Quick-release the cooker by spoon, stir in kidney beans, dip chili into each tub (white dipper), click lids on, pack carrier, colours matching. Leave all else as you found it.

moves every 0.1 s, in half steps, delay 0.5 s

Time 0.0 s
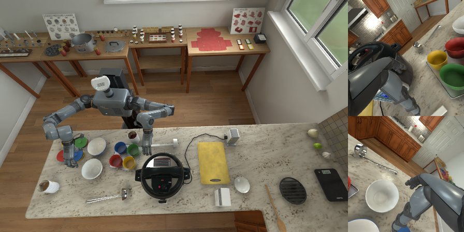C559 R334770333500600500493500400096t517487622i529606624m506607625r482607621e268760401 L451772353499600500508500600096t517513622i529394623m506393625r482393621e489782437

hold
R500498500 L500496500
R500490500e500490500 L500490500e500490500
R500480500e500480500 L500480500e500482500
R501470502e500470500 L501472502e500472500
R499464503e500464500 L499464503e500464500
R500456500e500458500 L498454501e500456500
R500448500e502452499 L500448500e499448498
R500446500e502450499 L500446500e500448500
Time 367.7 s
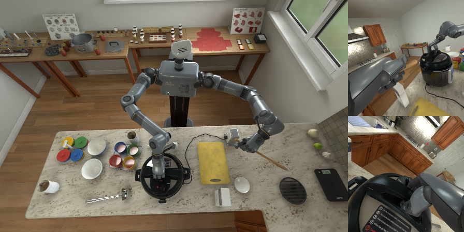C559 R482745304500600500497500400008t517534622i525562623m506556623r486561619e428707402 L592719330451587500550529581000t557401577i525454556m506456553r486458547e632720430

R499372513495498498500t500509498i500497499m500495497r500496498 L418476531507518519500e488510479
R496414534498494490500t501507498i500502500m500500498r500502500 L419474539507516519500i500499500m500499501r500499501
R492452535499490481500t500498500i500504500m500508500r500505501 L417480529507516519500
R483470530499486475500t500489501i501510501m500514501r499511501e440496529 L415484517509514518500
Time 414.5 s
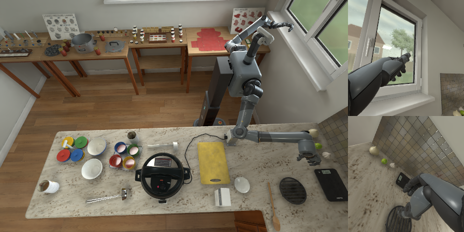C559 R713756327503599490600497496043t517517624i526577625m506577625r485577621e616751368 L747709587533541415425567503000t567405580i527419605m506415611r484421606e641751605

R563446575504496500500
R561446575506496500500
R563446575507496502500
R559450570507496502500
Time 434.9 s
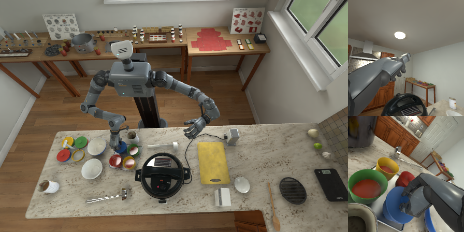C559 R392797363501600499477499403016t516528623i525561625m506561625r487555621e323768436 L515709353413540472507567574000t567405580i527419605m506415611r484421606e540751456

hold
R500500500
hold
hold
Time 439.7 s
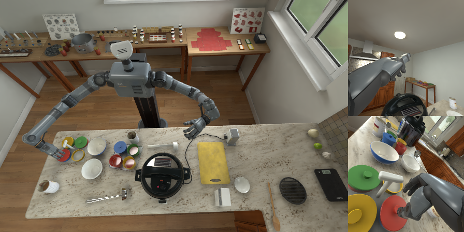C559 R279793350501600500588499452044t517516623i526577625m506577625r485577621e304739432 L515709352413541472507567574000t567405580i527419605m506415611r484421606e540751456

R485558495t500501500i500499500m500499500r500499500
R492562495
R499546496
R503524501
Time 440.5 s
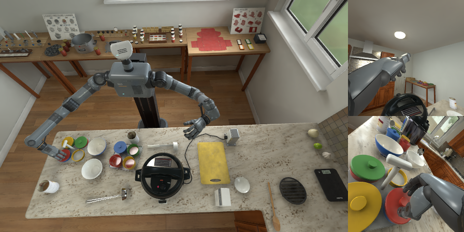C559 R276804349501600500588499453043t517517623i526576625m506576625r485576621e310738422 L515709352413541472507567574000t567405580i527419605m506415611r484421606e540751456

Rt500504500i499494500m500495500r500495500
Rt500504500m500495500r500495500
Rt500504500i499494500m500495500r500495500
Rt500505500i499494500m500495500r500495500
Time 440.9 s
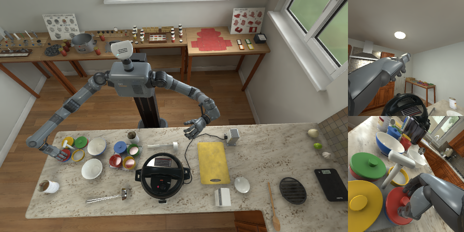C559 R277805350500600499588499453039t517519623i526574625m506574625r485573621e312737419 L515709352413540472507567574000t567405580i527419605m506415611r484421606e540751456

Rt500505500i499493500m500495500r500495500
Rt500505500i499493499m500495500r500495500
Rt500499500i499492499m500495500r500495500
Rt500499500i499493500m500499500r500495500
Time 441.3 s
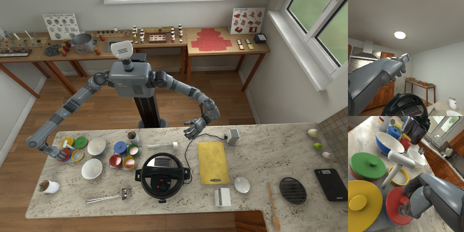C559 R277805349500600500588500453029t517523624i525569625m506567625r486567621e312737419 L515709352413540472507567574000t567405580i527419605m506415611r484421606e540751456

Rt500506499i500498499m500498499r500495500
Rt501515497i500497498m500497499
Rt502522494i499493497m500495498
Rt502522493i499490496m500494497
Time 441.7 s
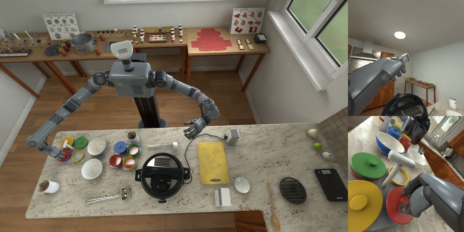C559 R277805350500600500588500453020t517526624i525561625m506562625r486561621e312737419 L515709352413540472507567574000t567405580i527419605m506415611r484421606e540751456

Rt502521494i499489496m500492497r500499500
hold
hold
hold
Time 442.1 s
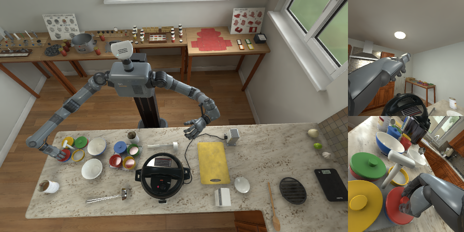C559 R277805350500600500588500453017t517527624i525560625m506561625r487555621e312737419 L515709352413540472507567574000t567405580i527419605m506415611r484421606e540751456

R497480499
R493454494
R490428485500502500500
R490414474500506500500
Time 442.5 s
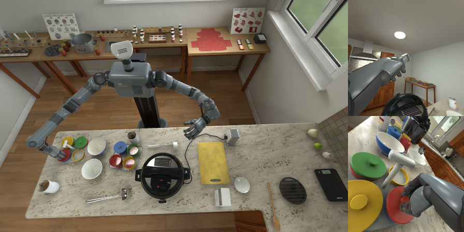C559 R276805350500600500588500453016t516528623i525560624m506562625r487555621e312737420 L515709352413540472507567574000t567405580i527419605m506415611r484421606e540751456

R497410458500516500500
R507412444500528500500
R512418440500534500500
R514422441500536500500
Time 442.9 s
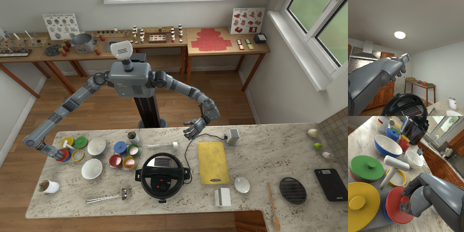C559 R275799349500600500588500452016t516528623i525560624m506562625r487554621e310737421 L515709352413541472507567574000t567405580i527419605m506415611r484421606e540751456

R524436446498536501500e482502520
R537450450498536501500e476510533
R551468459500538500500e476524539
R559480465497538499500e479532540
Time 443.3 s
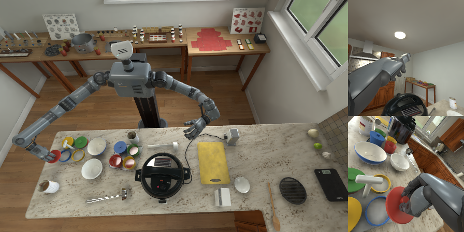C559 R276780339500600500580500440016t516528623i525560624m506562625r487554621e311728417 L515709352413540472507567574000t567405580i527419605m506415611r484421606e540751456

R568492470497538499500e481530535
R573500472499536498500e488522530
R579502477499536498500
R580502480497536499500
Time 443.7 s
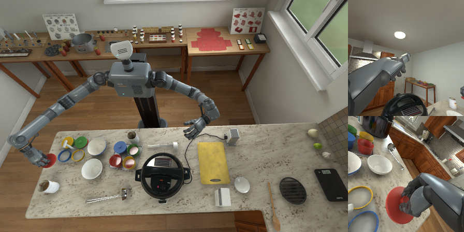C559 R282767328500600500561501421016t516528623i525560624m506562625r487554621e308727420 L515709352413540472507567574000t567405580i527419605m506415611r484421606e540751456

R582504486497532499500
R584504492499530498500
R587506499500530500500
R588506505500528500500
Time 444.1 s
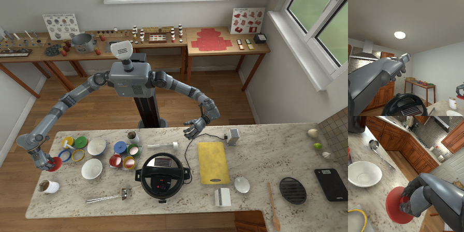C559 R297766322500600501537501407016t516528623i525560624m506562625r487554621e305733427 L515709352413540473507567574000t567405580i527419605m506415611r484421606e540751456

R591508515499524498500
R593508520499522498500
R594508528499520498500
R596510534502518499500
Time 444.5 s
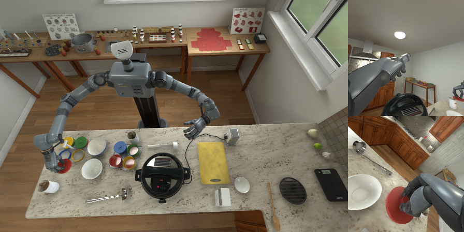C559 R315767319500600500514500401016t516528623i525560624m506562625r487554621e304737430 L515709352413540472507567574000t567405580i527419605m506415611r484421606e540751456

R598512538502516499500
R600510537499516498500
R600512539499516498500e526522479
R595510537500516500500e529518474
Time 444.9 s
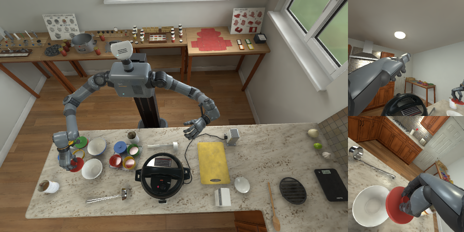C559 R335769323500600500496500400016t516528623i525560624m506562625r487554621e306742430 L515709352413541472507567574000t567405580i527419605m506415611r484421606e541751456

R561506526
R523502510
R503500501502500499500t503520494
hold
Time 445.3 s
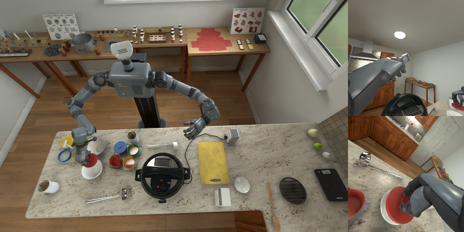C559 R356772331500600499483499401016t516528623i525560624m506562625r487554621e310747428 L515709352413541472507567574000t567405580i527419605m506415611r484421606e541751456

R497500499
R502502499
R528518500502500495500
R556540500505500492500
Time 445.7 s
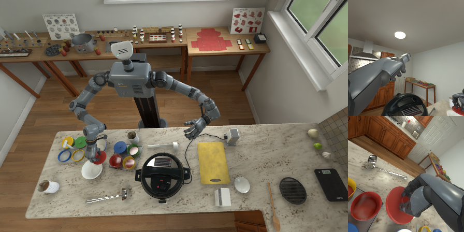C559 R367773335500600500477499403016t516528623i525560624m506562625r487554621e314750425 L516709352413540472507567574000t567405580i527419605m506415611r484421606e541752456

R569550502507500489500
R569552502507500489500
R554550501507500489500
R534548500508500488500
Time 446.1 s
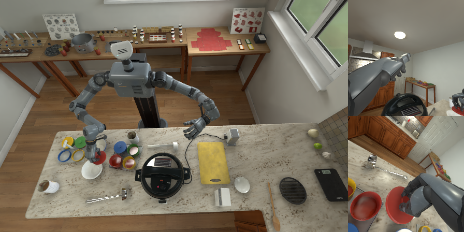C559 R367774335500600500477500403016t517528623i525560624m506562625r487554621e314750425 L515709352413540472507567574000t567405580i527419605m506415611r484421606e541752456

R515544501507500489500
R502536499
R498520501
R500508500
